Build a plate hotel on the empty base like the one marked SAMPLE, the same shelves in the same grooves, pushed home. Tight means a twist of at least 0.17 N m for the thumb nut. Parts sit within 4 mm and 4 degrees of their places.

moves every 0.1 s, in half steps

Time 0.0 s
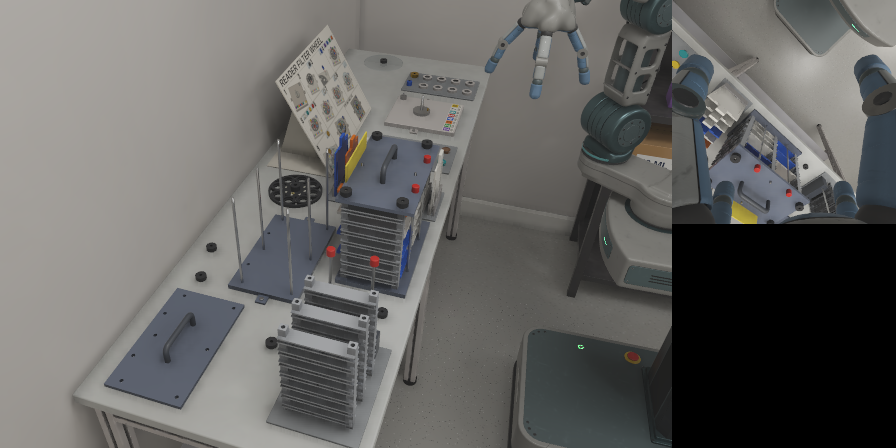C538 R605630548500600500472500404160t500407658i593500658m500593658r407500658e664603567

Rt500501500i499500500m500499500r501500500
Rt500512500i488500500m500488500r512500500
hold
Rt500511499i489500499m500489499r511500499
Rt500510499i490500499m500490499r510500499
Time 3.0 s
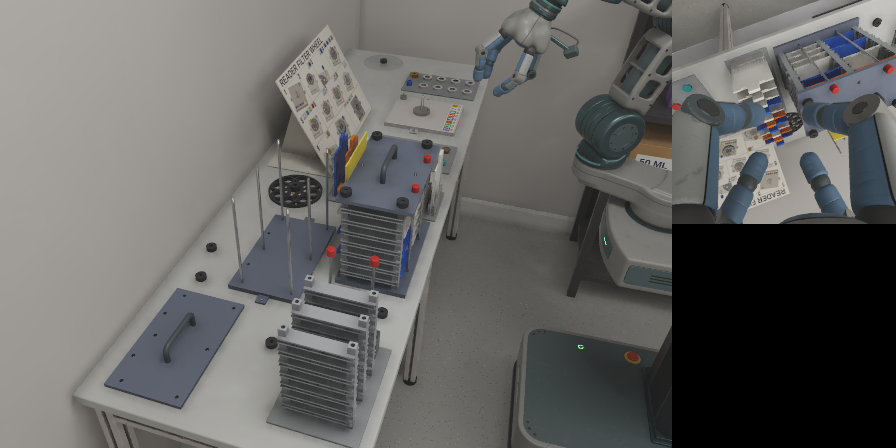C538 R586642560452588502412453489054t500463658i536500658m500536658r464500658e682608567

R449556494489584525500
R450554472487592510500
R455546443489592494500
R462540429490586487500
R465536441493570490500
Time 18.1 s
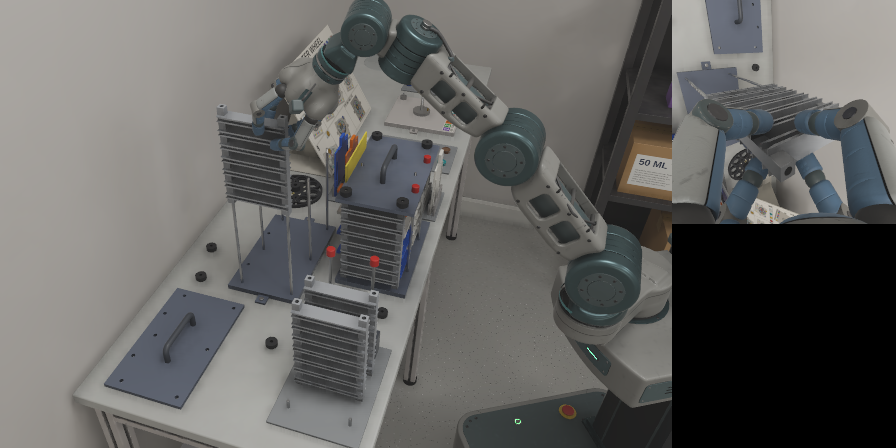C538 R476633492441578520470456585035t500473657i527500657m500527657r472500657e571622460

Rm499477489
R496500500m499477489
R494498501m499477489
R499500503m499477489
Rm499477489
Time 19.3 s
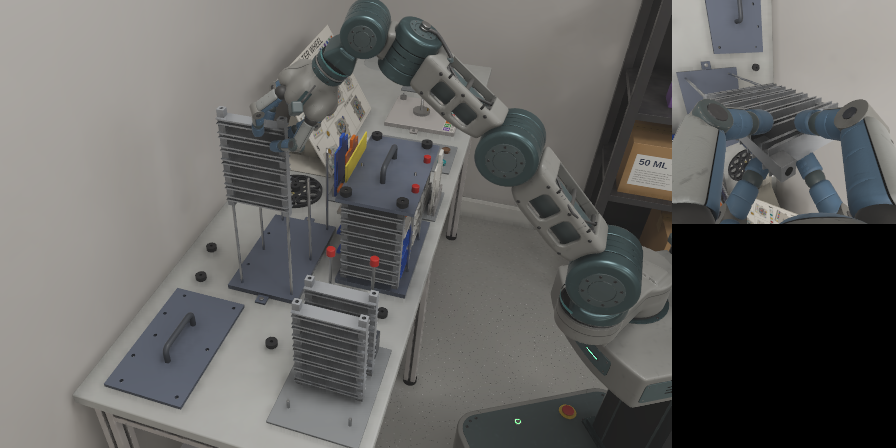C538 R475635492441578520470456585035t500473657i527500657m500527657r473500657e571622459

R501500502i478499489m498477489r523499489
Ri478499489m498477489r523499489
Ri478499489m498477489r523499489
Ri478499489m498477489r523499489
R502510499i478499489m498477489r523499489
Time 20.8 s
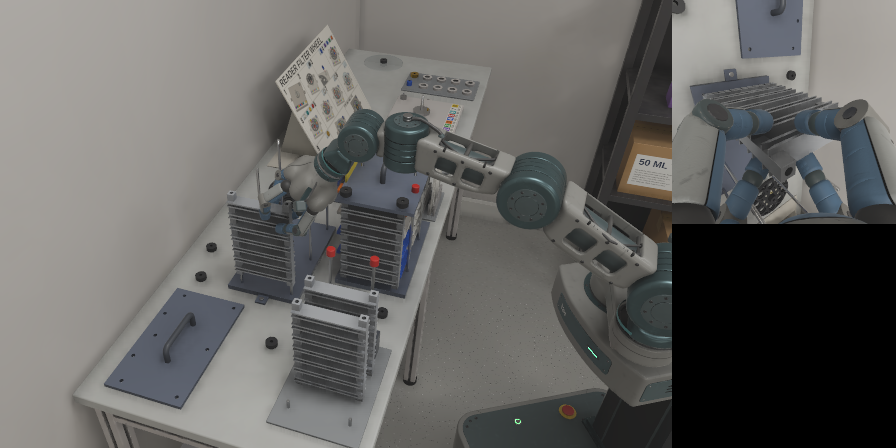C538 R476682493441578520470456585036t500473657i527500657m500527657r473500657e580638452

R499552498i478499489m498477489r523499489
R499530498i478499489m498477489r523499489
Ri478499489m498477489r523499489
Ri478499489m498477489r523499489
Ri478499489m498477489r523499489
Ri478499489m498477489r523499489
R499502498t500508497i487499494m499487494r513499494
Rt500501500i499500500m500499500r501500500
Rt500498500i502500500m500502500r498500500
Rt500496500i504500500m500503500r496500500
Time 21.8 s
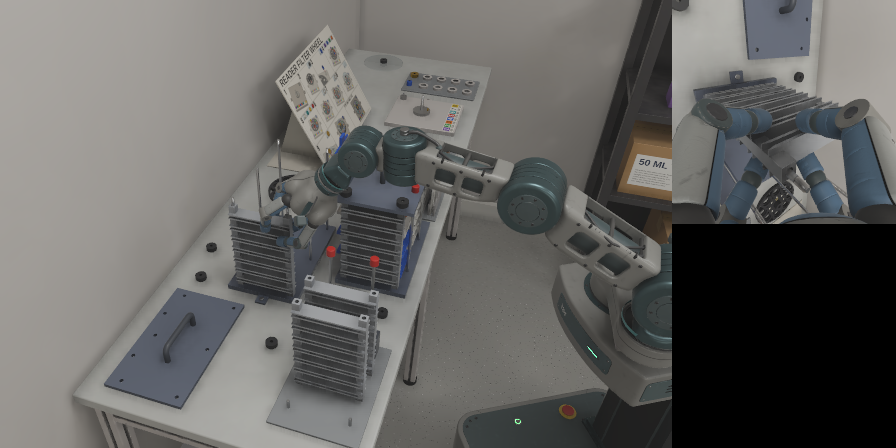C538 R476688493441578520470456585039t500471657i528500657m500529657r470500657e581640452

Rt500493500i507500500m500506500r494500500
Rt500492500i508500500m500507500r493500500
Rt500495500m500507500
Ri503500500m500504500r498500500
Rm500501500
Rm500499500
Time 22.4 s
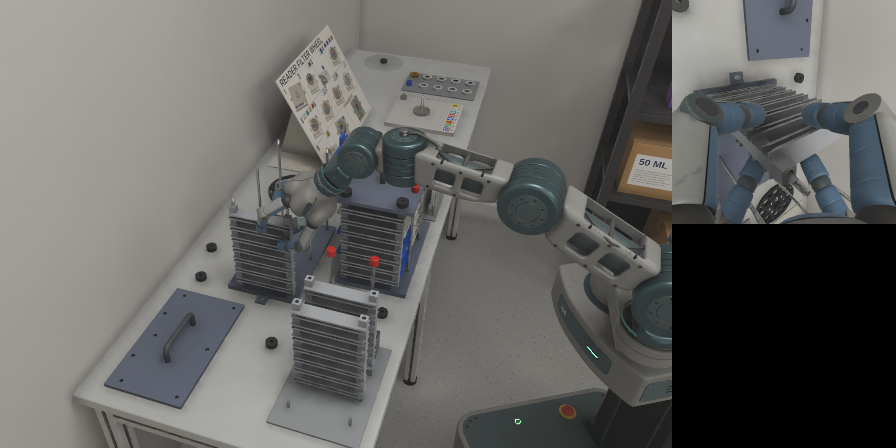C538 R475688492441578520470456585055t500463657i537500657m500538657r463500657e581640452

R501486502
R501458502
R500434500e494482501
R500420500
R500414491497504497500
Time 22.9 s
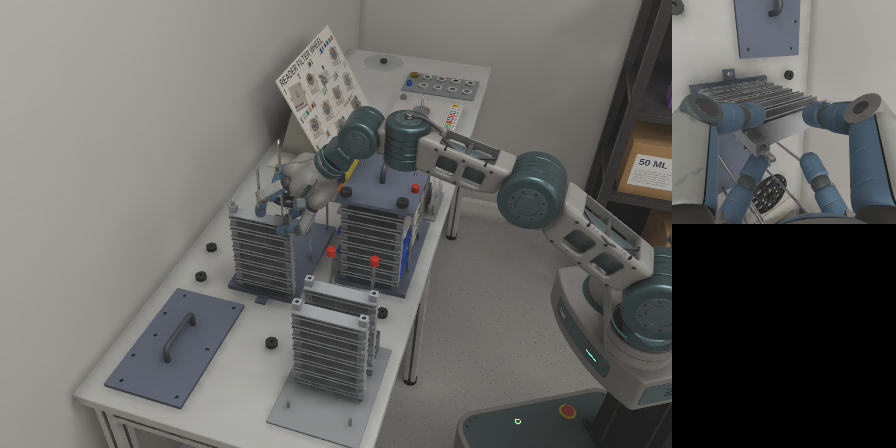C538 R476678492441578520470456585054t500463657i537500657m500536657r463500657e580637452

R502408475490516498500
R503418453482530499500
R504428430474544500500
R506438419471548499500
R510452417477540497500
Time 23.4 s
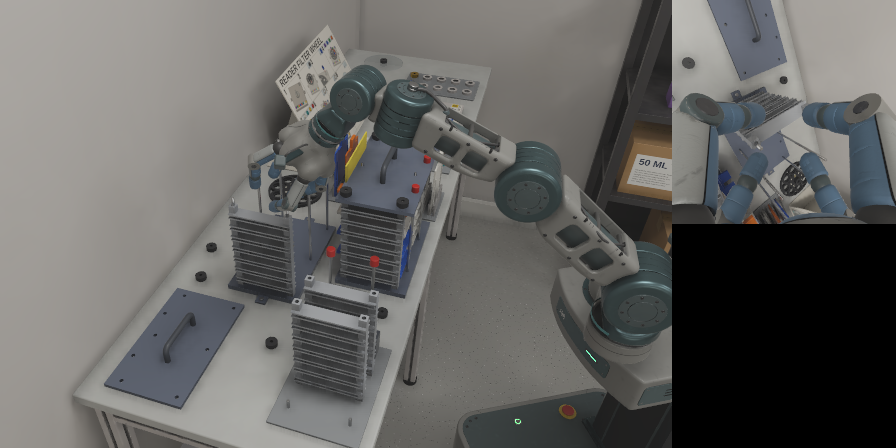C538 R477655479447582522497472596054t500463657i537500657m500536657r463500657e574628444

R513466420488528497500
R522476420500514496500e503444457
R533484416515496494500e519452454
R547496403534472492500
R559512395547454488500
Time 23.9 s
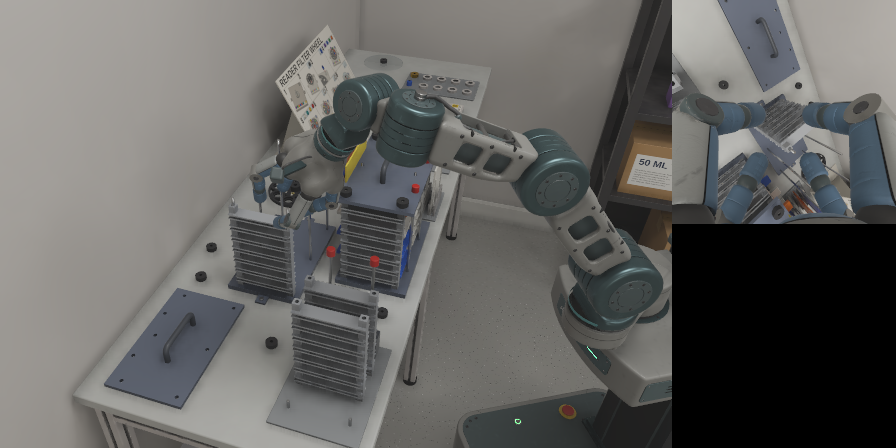C538 R483649456451583528499467595054t500463657i537500657m500536657r463500657e578616432

R572518396546450491500
R579526406534454494500
R587536420509470496500
R586550436488486499500
R571574453478496501500
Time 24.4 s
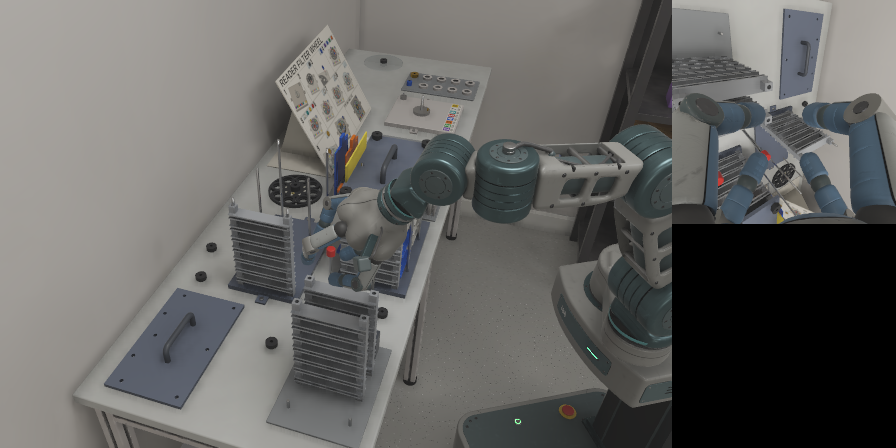C538 R503657432445579527468450581054t500463657i537500657m500536657r463500657e607608422

R552588469480498500500
R528584483487500499500
R511564495
R502532499
R500510500
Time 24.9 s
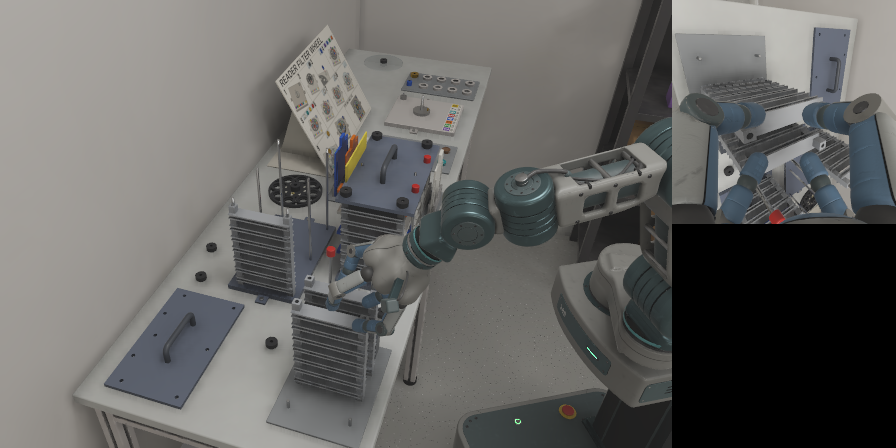C538 R510675427444581519469458585054t500463657i537500657m500536657r463500657e615607423

hold
hold
R501512502
R503526501
R503534501
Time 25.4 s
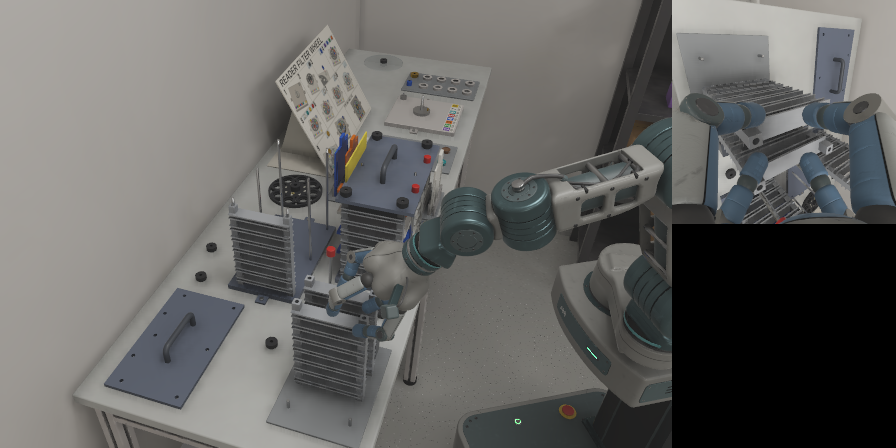C538 R510678428444581519468459585054t500463657i537500657m500536657r463500657e615607423

R503534501
R502534499
R500534500
R500534500
R501528502
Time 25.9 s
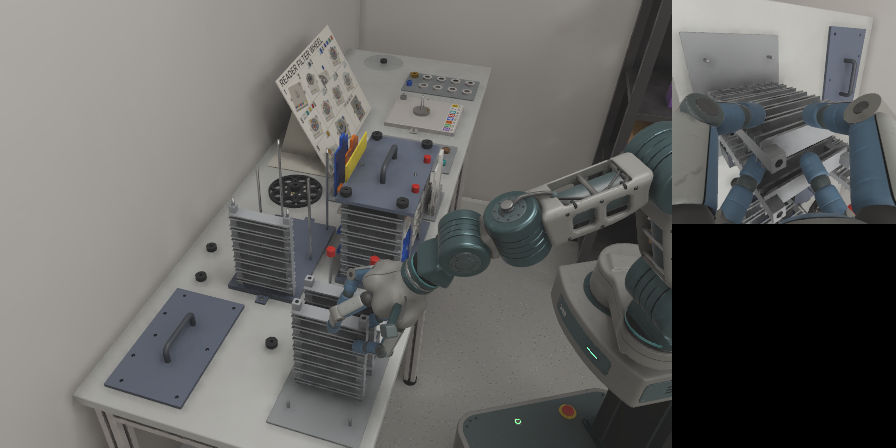C538 R510688427445581519468459585054t500463657i537500657m500536657r463500657e613608423

R501516502
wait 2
R500500500
Rt500504500i496500500m500495500r504500500
hold
Rt500504500i496500500r504500500
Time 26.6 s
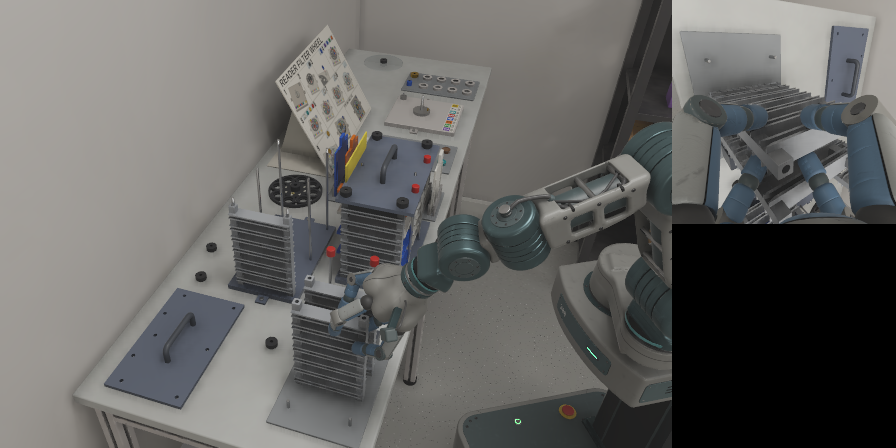C538 R510689428444581519469459585048t500466657i534500657m500533657r466500657e612608423

Rt500504500i496500500m500495500r504500500
Rt500504500i496500500m500496500r504500500
Rt500504500i496500500m500495500r504500500
Rt500499500i496500500m500501500r504500500
Rt500502499i496500499m500495498r504500499
Rt500509497i488500495m500486494r512500495
Rt500515494i479500490m500477490r521500490
R500494500t500516493i477500489m500476489r523500489
R500470500t500514494
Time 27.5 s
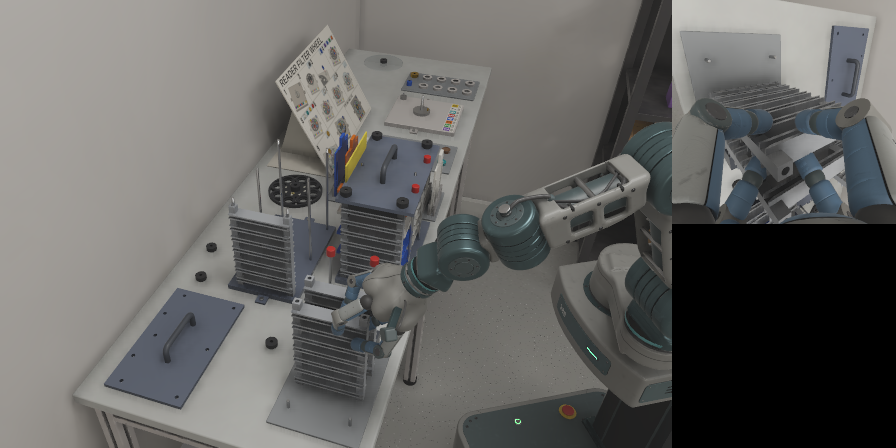C538 R510688428445581519468459585036t500472656i528500656m500527657r473500656e612608423

R498438501
R492414506499498503500
R483400512495498504500
R468392521491498508500
R457388526488498512500
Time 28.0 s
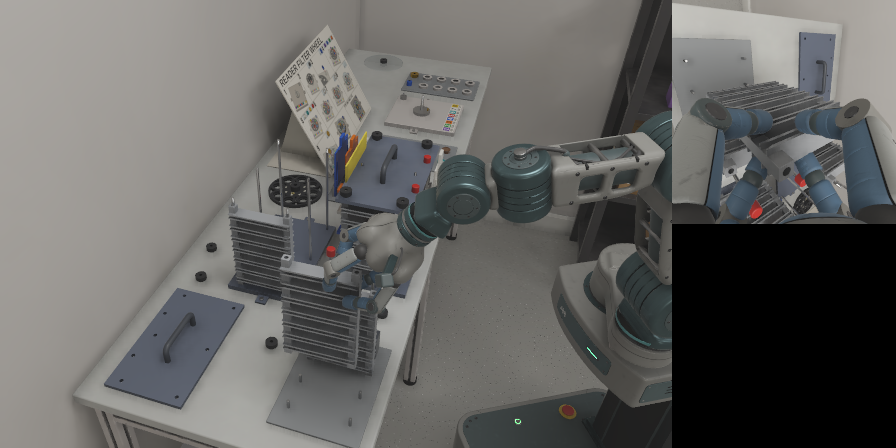C538 R507667430442580516469460586036t500472656i528500656m500527657r473500656e615606426

R450388531486498513500
R447390534486498513500
R450390540488498512500
R457390547490498511500
R474394560495500509500
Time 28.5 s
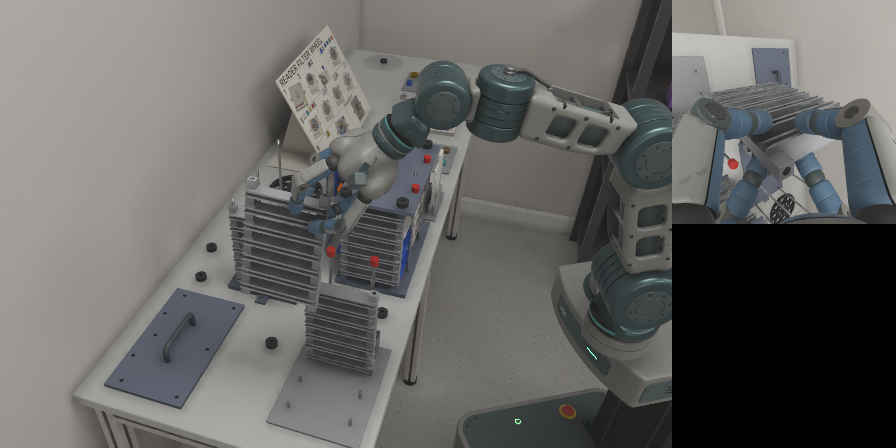C538 R493635441434575506471467590036t500472656i528500656m500527657r473500656e607605433

R490400572501502506500
R515418585509504500500
R533440599516504493500
R527460611518504490500
R508476619514504492500
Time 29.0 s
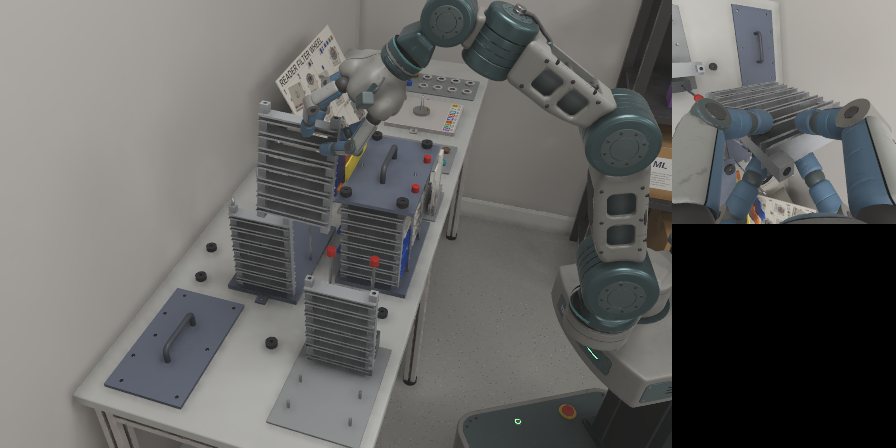C538 R498618463436576514472460587036t500472656i527500656m500527657r473500656e600605441

R489490625509502492500
R479498625506502493500
R470504625504500494500
R463506619500498496500
R460512618498498496500
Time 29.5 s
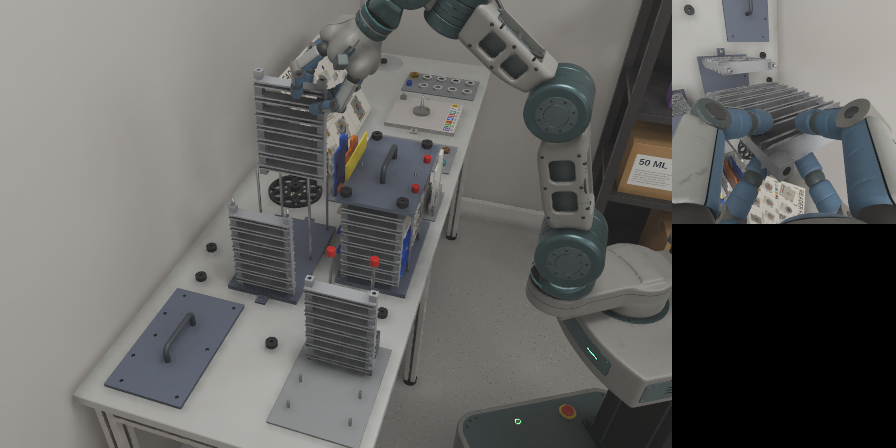C538 R492618499443580519470458585035t500472656i527500656m500527657r473500656e587606464

R460518618499498498500
R463528604501498497500
R468538586499498498500
R480542550
R495536518
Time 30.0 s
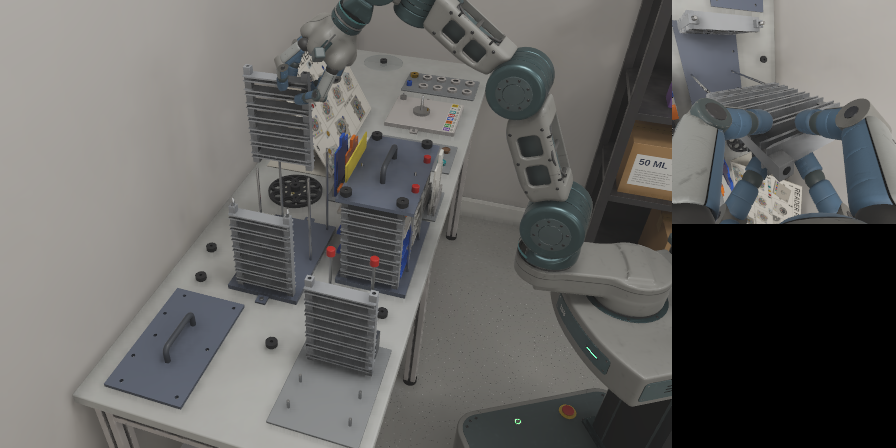C538 R485627522445581518468459585036t500472656i527500656m500527657r473500656e579609487

R500518496501498502500
R500504496
R502500504
hold
hold
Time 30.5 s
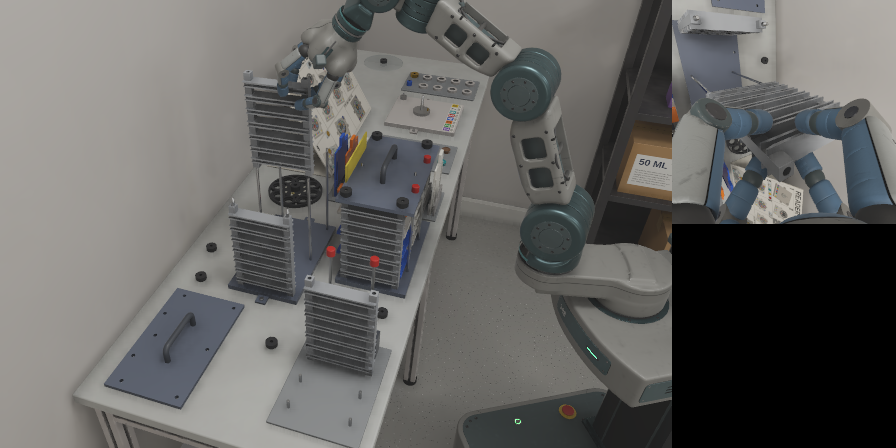C538 R485629521444581518467459585035t500472656i527500656m500527657r473500656e580608485

hold
hold
R500500500501502502500
R502504499502502504500e501502478
R504508498502502504500e505500472
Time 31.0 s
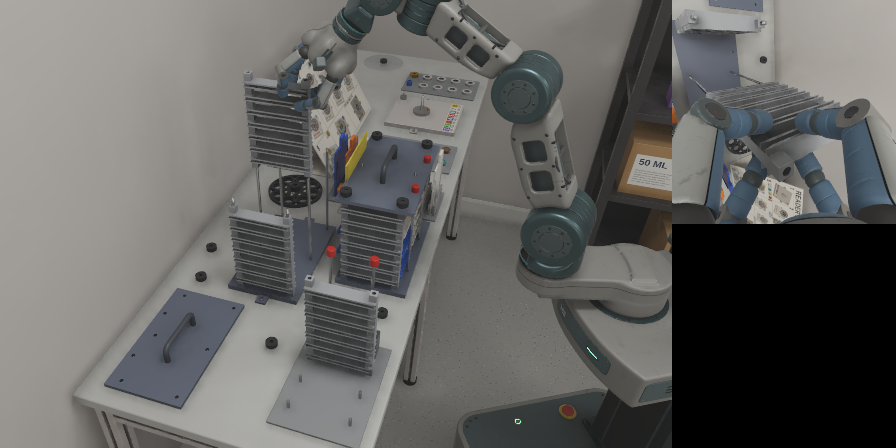C538 R485630521444580519469458585035t500472656i527500656m500527657r473500656e580608483

R504510498503502503500e508496473
R503508501
R503508501
R500508500
R500508500
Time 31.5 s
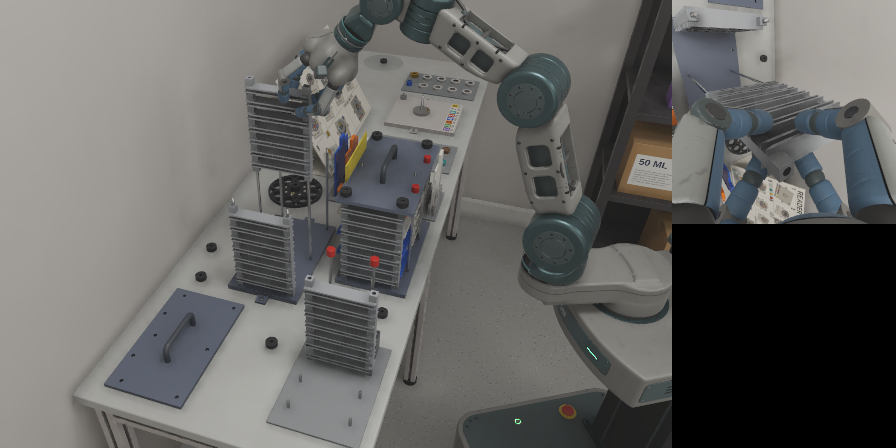C538 R485633521443580520469457585035t500472656i527500656m500527657r473500656e582608479

R500508500
R500508500
R502506499
hold
hold
hold
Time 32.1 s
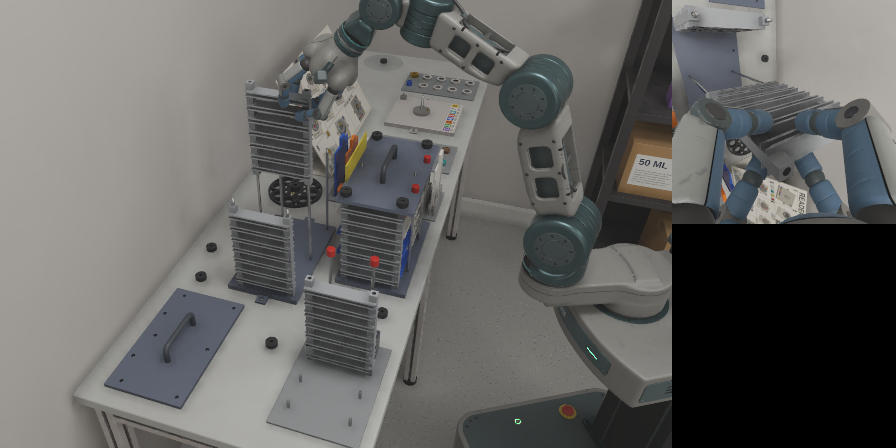C538 R485635521443580520469457585036t500472656i527500656m500527657r473500656e582608478

R500524500
R500554500
R500580500
R502594499
R503602501
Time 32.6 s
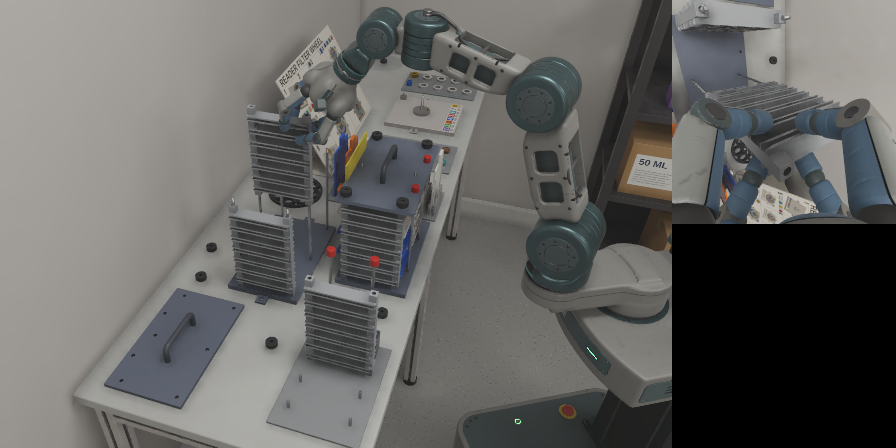C538 R485651521443580520469457585035t500472656i527500656m500527657r473500656e584607473

R502604499
R502604499
R502604499
R502594499
R500580500
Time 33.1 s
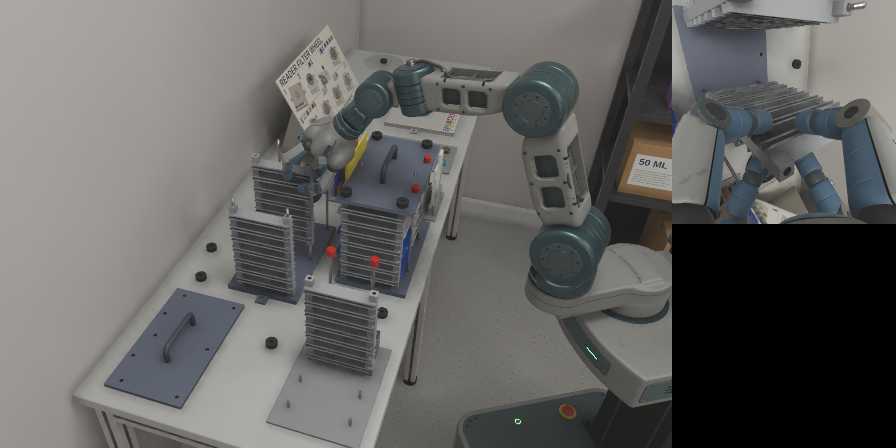C538 R485676521443580520469457585035t500472656i527500656m500527657r473500656e582609472

R500558500
R502542499
R503538503
hold
hold
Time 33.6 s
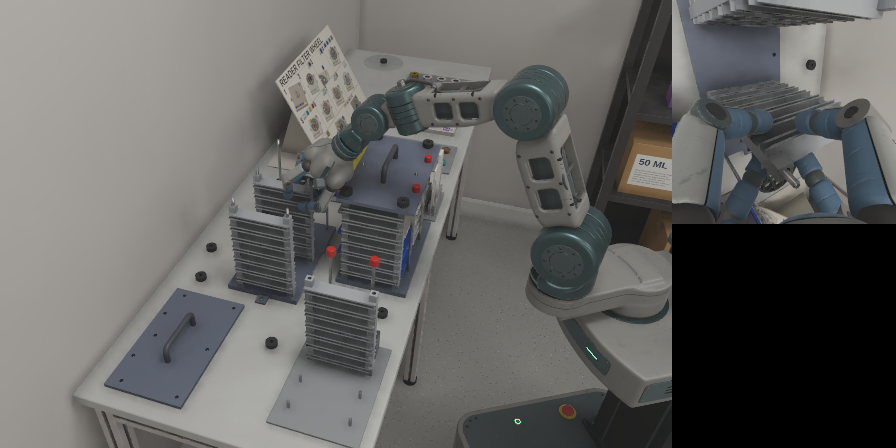C538 R485687521445580522469456585035t500472656i527500656m500527657r473500656e580610473

hold
R500498500500500500500
hold
hold
hold
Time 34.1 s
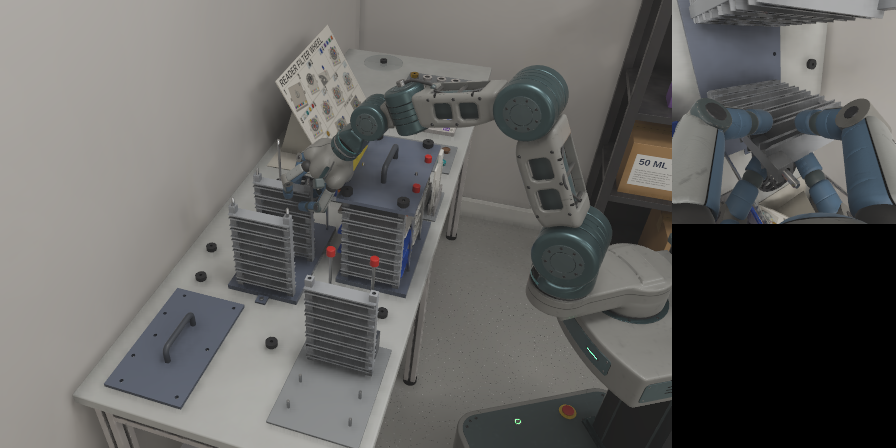C538 R485687521445581522470456585035t500472656i527500656m500527657r473500656e579610473

R501500502t500508497i487500495m500486495r513500495
R502500504497498503500t500501499i498500499m500498499r502500499
Rt500498500i502500500m500502500r498500500
Rt500496500i504500500m500503500r497500500
R502500504499498503500t500495500i505500500m500507500r494500500
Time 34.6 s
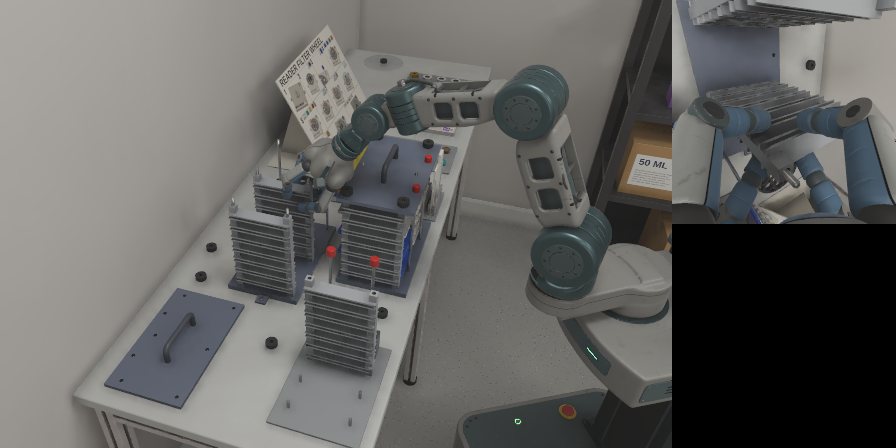C538 R485687521445580521470457585041t500470656i530500657m500529657r470500657e580610473

Rt500493501i507500500m500508500r493500500
Rt500495501i506500501m500508500r492500500
Rt500498501i503500501m500503500r492500501
Rr492500501
hold
R506492504r493500501
